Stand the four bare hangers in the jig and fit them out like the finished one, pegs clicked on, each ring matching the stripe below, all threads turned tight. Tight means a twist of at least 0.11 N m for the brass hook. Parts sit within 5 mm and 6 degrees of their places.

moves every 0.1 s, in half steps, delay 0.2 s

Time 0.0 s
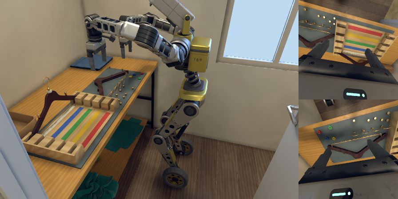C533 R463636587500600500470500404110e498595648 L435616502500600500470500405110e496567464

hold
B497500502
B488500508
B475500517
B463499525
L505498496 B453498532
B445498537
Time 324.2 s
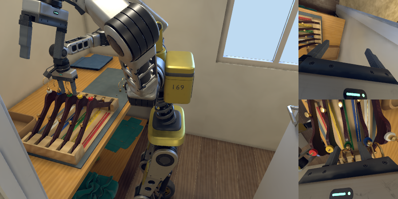C533 R399642475500600500400500498055e438590536 L429555381478592468478463410110e491531353

R500500500498380499500e500496500
R500500500499380502500
R500500500499380502500
R500500500500380500500
R500500500500380500500e498496496
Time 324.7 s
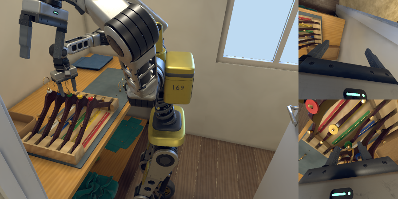C533 R399642475500600500449500414055e438591536 L429555381478592467478463410110e490531353

R500500500500380500500
R500500500500380500500
R500500500500380500500
R500500500500380500500e498498496
R500500500500380500500
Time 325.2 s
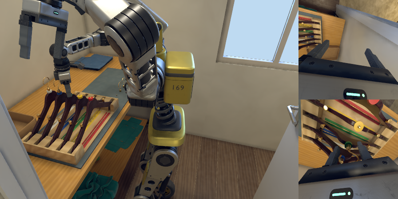C533 R399642475500600500555500417055e438591536 L429555381478592467478463410110e490531353

R500500500500380500500
R500502500500380500500
R500500500500380500500e502498501
R500500500500380500500
R500500500500380500500
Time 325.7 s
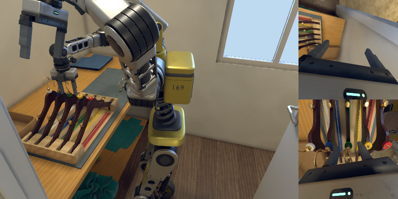C533 R399642475500600500599500514055e438591536 L429555381478592467478463410110e491531353

R500500500500380500500e500500500
R500500500500380500500
R500500500500380500500
R501500498500380500500e501496498
R500500500498380499500
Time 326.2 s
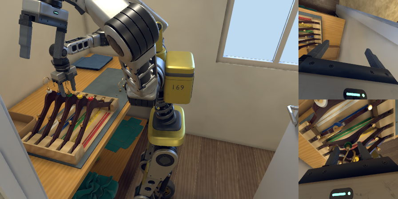C533 R399642475500600500531500595055e438592536 L429555381478592467478463410110e490531353

R500500500498380499500
R500500500500388500500
R500500500500420500500
R500500500500456500460e502492501
R500500500500482500460
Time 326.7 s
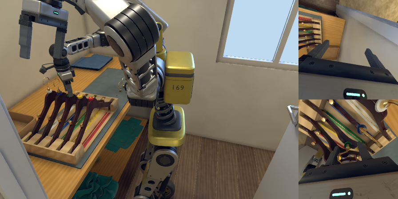C533 R399642475500600500432500573055e438592536 L429555381478592467478463410110e490531353

R500500500500496500466
R500500500
R500500500500510500500
R500500500500550500500
R500500500500594500500
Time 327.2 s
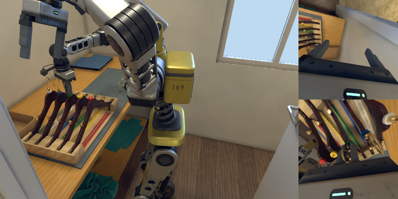C533 R399642475500600500424500564013e438591536 L429555381478592467478463410110e491531353

R500500500500614500500
R500500500500616500500e500500503
R500500500500618500500
R499500502502618501500
R499500502502618501500e502496501 Le500502500
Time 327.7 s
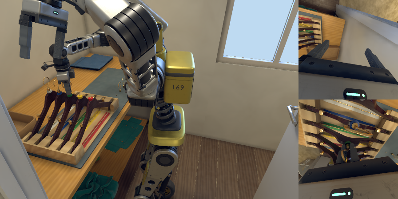C533 R399642475501600500503500600012e438591536 L429555381478592467478463410110e491530353

R499500502502618501500
R500500503502618501500
R500500503502620501500e502496501
R500500503502620501500
R500500503501618498500
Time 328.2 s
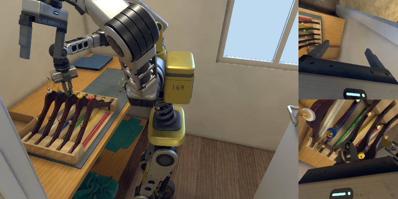C533 R399642475500600500591500542012e438591536 L429555381478592468478463410110e490531353

R500500503501618498500e500500500
R500502503501612498500
R502502501501580498500
R502502501501544498500
R502502501500520500500
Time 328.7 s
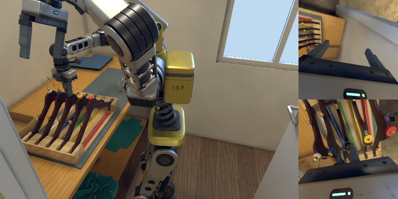C533 R399642475500600500580500439013e438591536 L429555381478592467478463410110e490531353

hold
hold
hold
R499500502500504497533
hold
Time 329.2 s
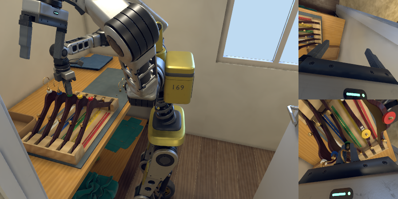C533 R399642475499600500575500434013e438591536 L429555381478592468478463410110e490531353

R500500500500502500500
hold
R504494508
R508482526e510486523
R516470549e522478544
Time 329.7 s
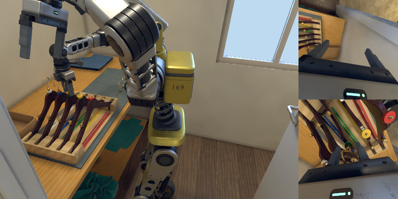C533 R400641477500600500574500432046e438591537 L429555381478592468478463410110e490531353

R525462574
R539470592500494500480
R550492603500486500500
R558516606500478500500
R560532603501472498500
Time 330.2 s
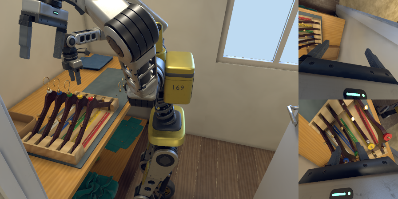C533 R410635499499600500578500438026e450588555 L429555381478592468478463410110e490531353

R558540599500468497500
R557546598500468497500
R557550598500468500500e602508557
R556554595500466500500
R557554593500466500500
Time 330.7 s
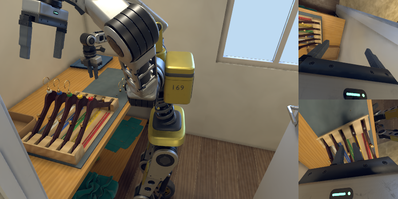C533 R424646524500600500592500460026e476593575 L429555381478592468478463410110e490531353

R556554595501468498500
R556554595503468500500
R558552596500466500500
R557550593500470500500
R554550591500476500500
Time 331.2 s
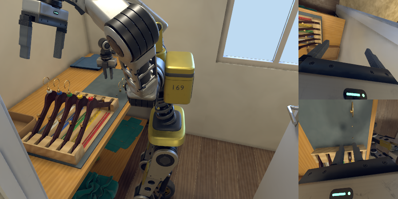C533 R440661549500600500600500490026e504594581 L429555381478592468478463410110e490531353

R543548572500484500500
R526546542
R511534518502498501500
hold
hold
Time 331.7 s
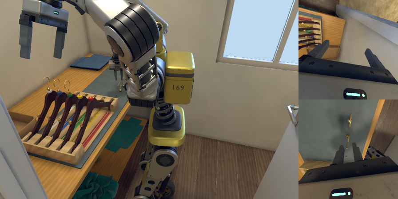C533 R450673565500600500600500503026e515592581 L429555381478592468478463410110e490531353

R500500500
hold
R498514499
R496538499500498500500
R497562500
R497578500
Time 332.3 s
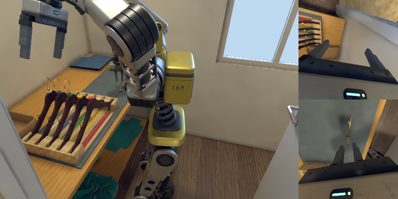C533 R450675565500600500600500503026e514592581 L429555381478592467478463410110e490531353

R500574500
R500558500
R500536500
R500516500
R500504500500500500474
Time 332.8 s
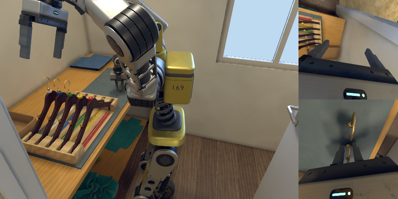C533 R449693565500600500600500504026e506597581 L429555381478592467478463410110e490531353

hold
hold
hold
R500488500
R501470498
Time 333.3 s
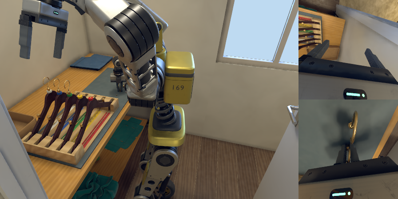C533 R449694565500600500600500504013e506597581 L429555381478592467478463410110e490531353

R493454480
R480446450500498500500
R471440423501494498500
R466438409501488498500
R465436404498484499500e444502498
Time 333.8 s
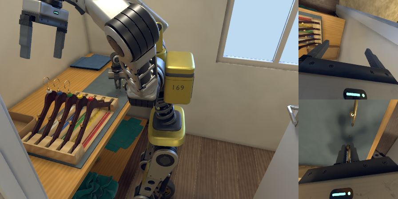C533 R446682556500600500600500506013e506596581 L429555381478592467478463410110e490531353

R465434404498482499500
R465432406500482500500
R465432406500482500500
R465430406500480500500
R467428408498480499500
